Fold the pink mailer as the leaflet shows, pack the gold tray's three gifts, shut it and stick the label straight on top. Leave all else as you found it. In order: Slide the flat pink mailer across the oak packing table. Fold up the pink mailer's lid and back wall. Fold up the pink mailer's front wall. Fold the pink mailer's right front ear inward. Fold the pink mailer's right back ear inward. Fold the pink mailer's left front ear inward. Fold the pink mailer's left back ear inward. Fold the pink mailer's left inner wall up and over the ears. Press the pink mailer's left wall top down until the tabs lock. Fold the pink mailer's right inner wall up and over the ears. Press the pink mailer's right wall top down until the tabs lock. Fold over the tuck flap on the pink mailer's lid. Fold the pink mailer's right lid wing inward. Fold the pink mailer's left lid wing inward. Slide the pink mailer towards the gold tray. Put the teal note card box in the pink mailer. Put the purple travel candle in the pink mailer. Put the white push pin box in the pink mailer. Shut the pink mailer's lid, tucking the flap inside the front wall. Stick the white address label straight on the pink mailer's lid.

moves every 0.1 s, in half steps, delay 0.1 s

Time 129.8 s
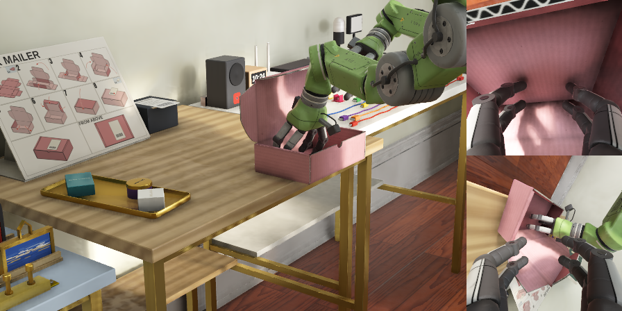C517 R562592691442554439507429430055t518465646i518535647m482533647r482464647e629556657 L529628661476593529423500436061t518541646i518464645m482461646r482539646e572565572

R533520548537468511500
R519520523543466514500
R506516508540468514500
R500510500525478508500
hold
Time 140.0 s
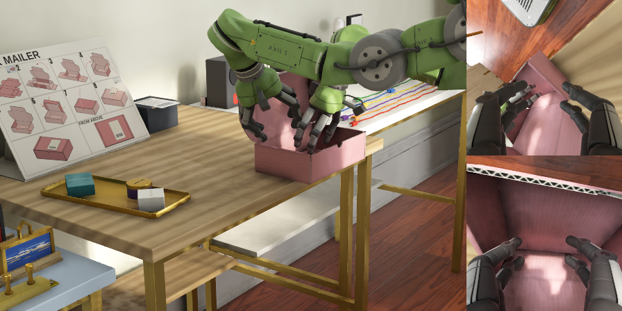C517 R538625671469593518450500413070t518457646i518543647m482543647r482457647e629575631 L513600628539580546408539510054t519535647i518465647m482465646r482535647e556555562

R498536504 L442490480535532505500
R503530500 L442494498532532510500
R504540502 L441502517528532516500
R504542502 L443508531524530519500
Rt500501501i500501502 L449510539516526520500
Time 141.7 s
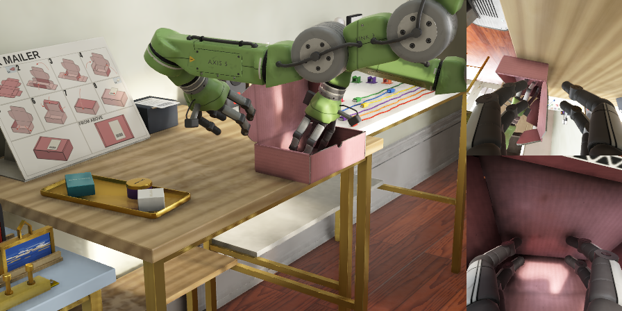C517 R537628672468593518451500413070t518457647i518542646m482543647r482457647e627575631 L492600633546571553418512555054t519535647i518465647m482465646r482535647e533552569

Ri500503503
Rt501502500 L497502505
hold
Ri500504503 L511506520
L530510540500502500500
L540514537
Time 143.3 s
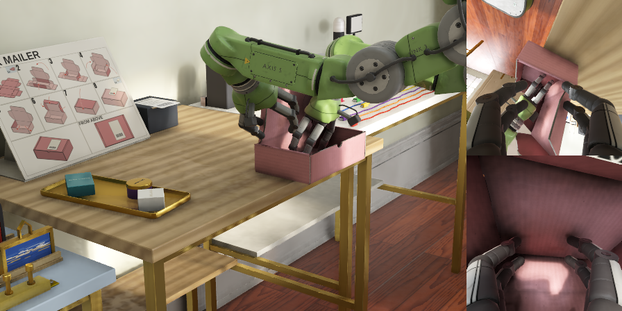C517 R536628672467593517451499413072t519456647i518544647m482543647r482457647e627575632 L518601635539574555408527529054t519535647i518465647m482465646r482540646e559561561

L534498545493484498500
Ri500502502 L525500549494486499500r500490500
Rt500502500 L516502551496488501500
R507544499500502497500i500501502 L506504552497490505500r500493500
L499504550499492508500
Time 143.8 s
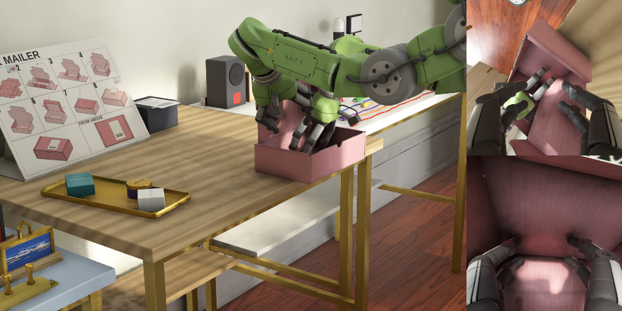C517 R537628672467593518451499413072t519457647i518545647m482543647r482457647e627575632 L524601645532576556405528516054t519535647i518465647m482465646r482531646e563562562

Rt500503501 L493504545502492509500r500499500
L489506540505492509500r500502500
Ri500500502 L487506534505492509500r500504500
L489506527505494509500r500505501
Ri500499502 L490504519r500505501
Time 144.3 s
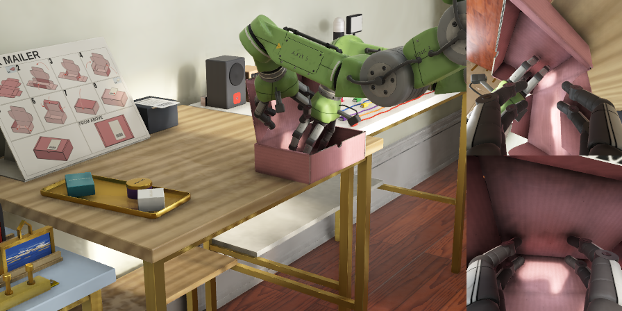C517 R537628672468593518450499413072t518457647i518545647m482543647r482457647e627575632 L522602655521577560402519509054t519535647i518465647m482465646r482530646e564563565

Lr500506501
L497502505500500500500
Ri500498501 Lr500506500
L495504504r500506500
L495504504r500506500
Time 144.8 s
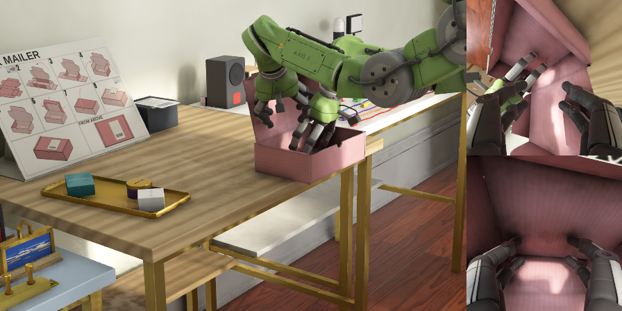C517 R537628672468593518450499413072t518457647i518545647m482543647r482457647e627575632 L522602656519577561402517509054t519535647i518465647m482465646r482533647e564564565

Lr500506500
Ri500497502
Rt500503500
Ri500496502 Lr500505500
L497504503499500498500
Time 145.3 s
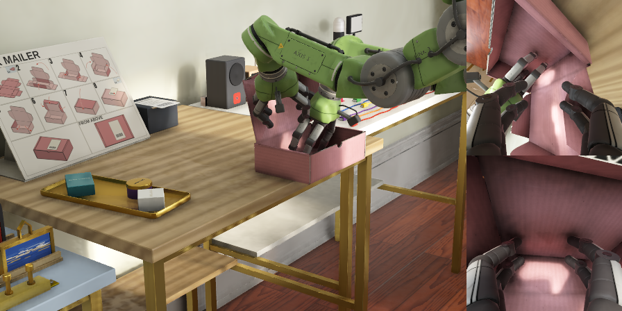C517 R537628672468593518450499413072t518457647i518545646m482543647r482457647e627575632 L522602656519577561402517509054t519535647i518465647m482465646r482535647e564564565

L500502497497500497500
L507500484495502494500
Ri500495502 L517498471491504489500
L522498461487506487500
Rt501504501 L526498459487506487500
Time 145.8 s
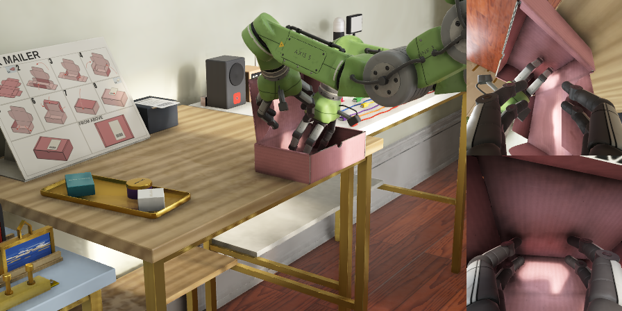C517 R537628672468593518450499413072t518456646i518545646m482543647r482457647e627575632 L525601651524578557403523509054t519535647i518465647m482465646r482538646e565563564

Ri500495502 L526498459487506487500r500501500
Ri500494502 L526496459486506486500r500499500
L520496461480500488500
L512496464471492490500r500497500
L506496469468488492500r500497500
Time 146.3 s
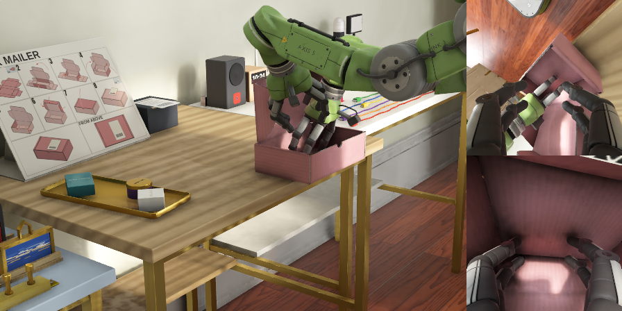C517 R536628672468593518450499413072t518456647i518544646m482543647r482457647e627575632 L532599639533583545406534507054t519535647i518465647m482465646r482539647e568560561

Ri500494502 L501496476471486496500
Rt501505501i500493502 L499498486477490498500
L499500493486494499500r500499500
hold
L496504501497500500500
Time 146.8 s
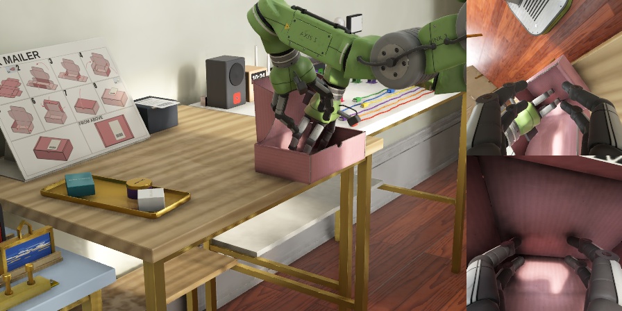C517 R536628672468593518450499413072t519456647i518544646m482543647r482457647e627575632 L533598633532589532407536491054t519535647i518465647m482465646r482536647e568555561

Rt500506501
Ri500492502
Lt500499500i500501500m500501500r500499500
R507534502e509506495 L492506506495490504500t500493500i500507500m500507500r500493500e504512499
R507522502t500505500i500493502m500499500r500501500 L486514509492478512500t500488500i500512500m500512500r500488500
R507502499t500507499i500492500m500495500r500505500 L483516511491472515500t500495500i500504500m500504500r500495500
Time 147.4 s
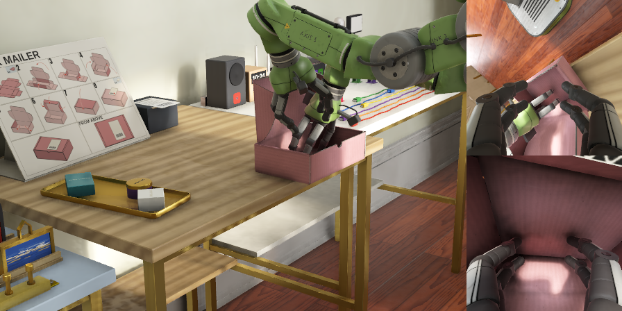C517 R537628672468593518450499413072t518457647i518544647m482543647r482457647e627575632 L532599633530590531407535488051t519534647i518466647m482466646r482535647e568556562

R510480497t500510499i500488499 L485516510491470515500t500495498i500508498m500508498r500492498
R520448486t500505500m500495500r500505500e516502492 L486516509493470516500t500497500i500503500m500502500r500497500e507504497
R531418472t500504500i500496500m500495500r500505500 L489516506494470518500t500496499i500505499m500504499r500496499e515510493
R546414471497500500500t500501500i500498500m500495500r500505500 L490516503497468518500t500493499i500510498m500510498r500490498e515516493
R553420483490502500500t500504499i500495499m500495499r500505499 L488516504497468518500t500499501i500501501m500501501r500498501e513518494
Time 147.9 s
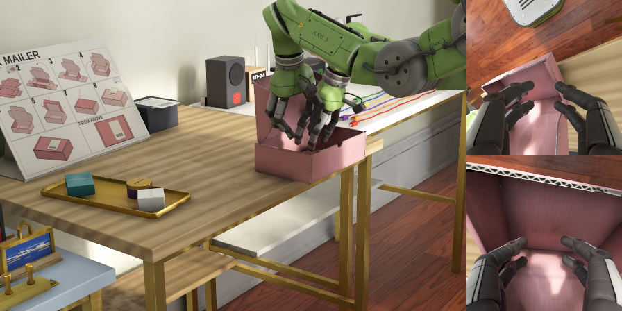C517 R541616668468593518450500413051t518467647i518534647m482536647r482464647e632573629 L527604636506596529411518458030t518523646i518477646m482476646r482524646e572560560

R566444511479508499500t500501500i500499500m500499500r500501500e520486502 L485518507498468517500t500497499i500505499m500504499r500496499
R578472542468514495500t500499500m500499500r500501500 L485518510500468518500t500503501i500496501m500496501r500504501
R579484565461514493500t500498500 L485522510501466520500m500498501
R572482573461514493500t500499500 L484528508504464520500i500496501r500503501
R546474581468510492500 L487538506504470517500
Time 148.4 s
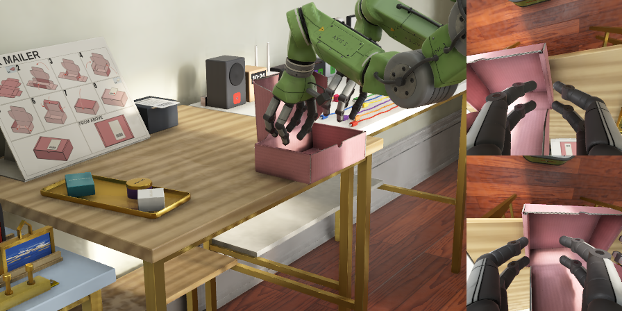C517 R558605674471596500443482420049t518467646i518532647m482534646r482466646e635570631 L522608638484595526424505435027t518522646i518479646m482478646r482522646e574563559

R511466589477504493500 L494548502503482513500t500499500i500500501
R486462594484500493500 L497550500502492506500t500495500i500505500m500505500r500496500
R478462593488498494500 L497546500501496502500
R475460593489498496500 L499528498t500495500i500506500m500505500r500496500
R475460590489500496500 L503512497t500495500i500505500m500505500r500496500
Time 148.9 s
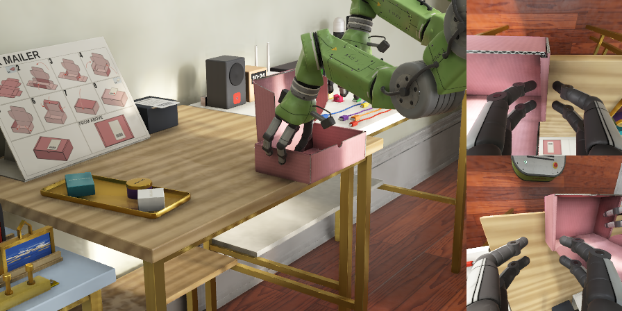C517 R561597697476595480439469427049t518467646i518532647m482533646r482467646e622557652 L519620639471593524435500424022t519519646i518481647m482480647r482521646e576567557

R484470562492500496500 L503500497t500495500i500505500m500505500r500496500
R495486525 Lt500495500i500505500m500505500r500496500
Lt500495500i500505500m500505500r500496500
Lt500495500i500505500m500505500r500496500
Lt500498500i500501500m500505500r500496500
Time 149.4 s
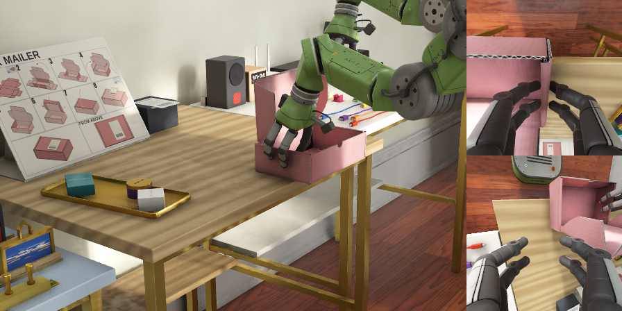C517 R557591711478594473439465429049t518467646i518532647m482533646r482467646e615547666 L520622639471593524435500424009t519512647i518487647m482487647r482515646e577568557

Lt500500499m500501499r500496500
L496500501t500501499m500500499r500496500
L490500500t500495498i500507497m500507497r500496498
L480500501t500489496i500515494m500515494r500489495
L468500502t500485494i500521490m500522490r500482491
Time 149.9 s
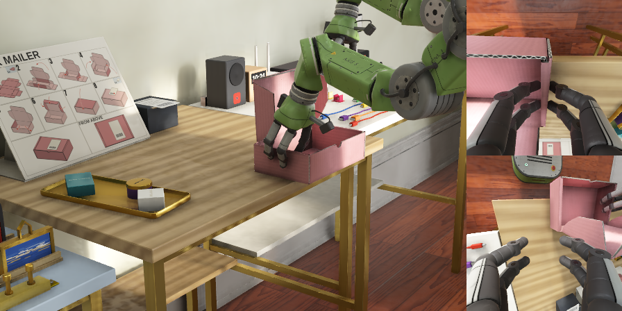C517 R557591711478594474439466429049t518467646i518532647m482533646r482467646e615547666 L518622639471593524435500424006t519511646i518489647m482488647r482511646e576568558

L457498504t500485494m500522490
L448498506
L439498508i500520491
L432498509
L428498510
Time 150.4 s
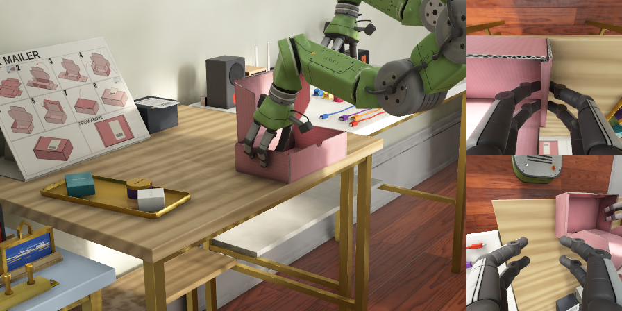C517 R557591711478594474439466429049t518467646i518532647m482533646r482467646e615547666 L506622641472593524435500424004t519510646i518490646m482490646r482510646e570567564

L424498511
L421498510
L419498509501498502500
L419498509
L421498510
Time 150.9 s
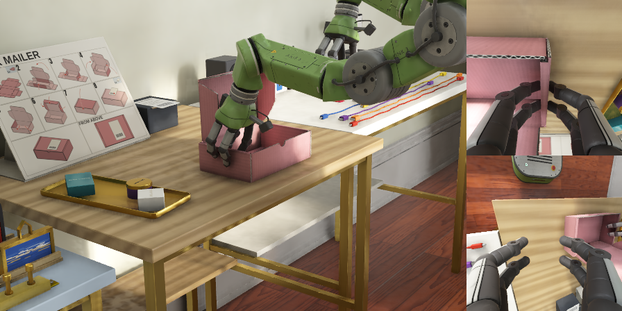C517 R557591711478594474439466429049t518467646i518532647m482533646r482467646e615547666 L485622644472593524436500423004t519510646i518490647m482490646r482510646e557564573

L424498511
L428498510
L434498507
L441498507
L448498506
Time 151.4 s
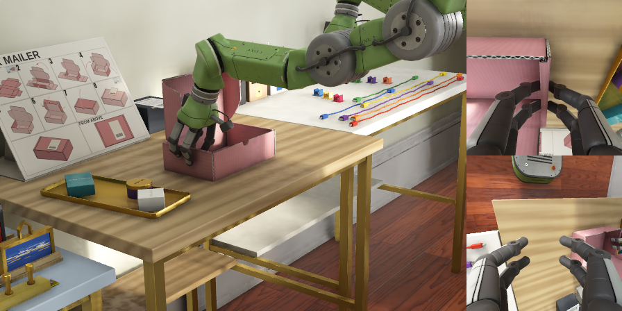C517 R557591711478594474439466429049t518467646i518532647m482533646r482467646e615547665 L465622647472593524436500423004t519510646i518490647m482490646r482510646e542556582

L457498504
L470498504
L480498501t500487494i500518491m500519491r500485493
L489498499t500494498i500508497m500509497r500493498
Lt500501500i500500501m500500501r500500501
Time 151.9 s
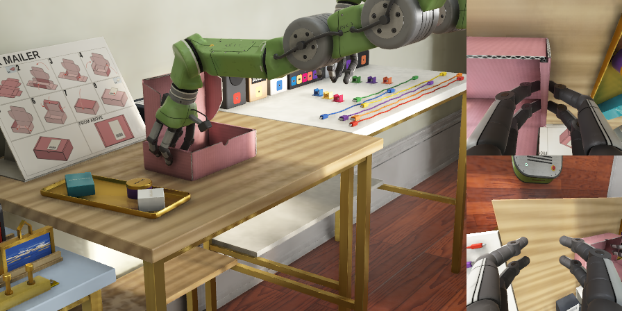C517 R557591711478594474439466429049t518467646i518532647m482533646r482467646e615547665 L455622649472593524436500423004t519510646i518490647m482490646r482510646e533550586

L502498499500498500500t500501500i500499500m500499500r500501500
Lt500502499i500499499m500499499r500501499
Lt500502499i500498499m500498499r500502499
Lt500503499i500496499m500496499r500504499
Lt500509500i500490500m500490500r500511500
